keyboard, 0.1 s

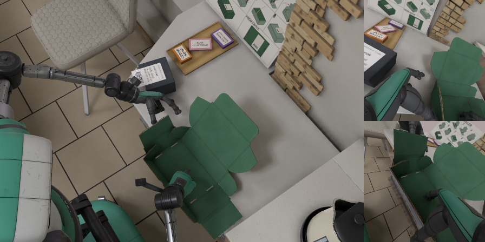R -81 1296 351, -12 99 -7, 44 12 89, 96, tips 15 -12 123, 24 105 124, 6 104 125, -10 41 66, -21 39 60. L -114 1242 591, 48 53 -70, -63 -35 -69, 96, tips 15 12 123, 24 -106 124, 6 -106 125, -10 -40 66, -22 -39 60. Base. Camera 2041, -4 90 42, 100 5 0

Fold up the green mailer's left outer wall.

R> d4 s2 q3 j1 L> d6 f2 s4 k4 q1 j5
